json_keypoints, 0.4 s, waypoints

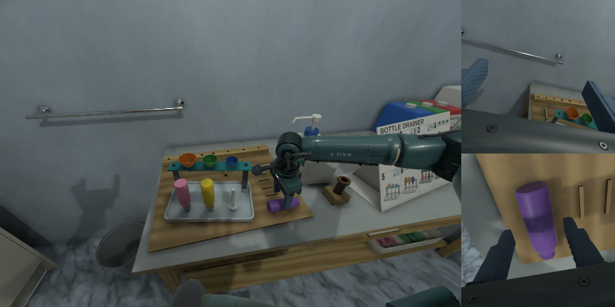R 428 -259 73, 1 -10 -99, 100 2 1, 57. L 322 315 525, 98 -11 -17, -10 -99 7, 110. Base. Head -12 36. Camera 115 -18 513, 79 -17 -59, -21 -98 0
{"right": {"points": [427.0, -247.0, 192.6, 389.8, -260.1, 72.9, 467.0, -258.4, 73.6]}, "left": {"points": [204.6, 327.5, 545.2, 315.9, 250.1, 529.6, 328.6, 379.2, 521.1]}, "base": [0.0, 0.0, 0.000], "head": [-0.208, 0.630]}

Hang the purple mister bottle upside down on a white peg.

{"right": {"points": [428.0, -260.0, 149.1, 390.9, -272.9, 29.3, 468.0, -271.8, 30.1]}, "left": {"points": [204.9, 327.4, 545.2, 316.2, 249.9, 529.5, 328.9, 379.0, 521.0]}}
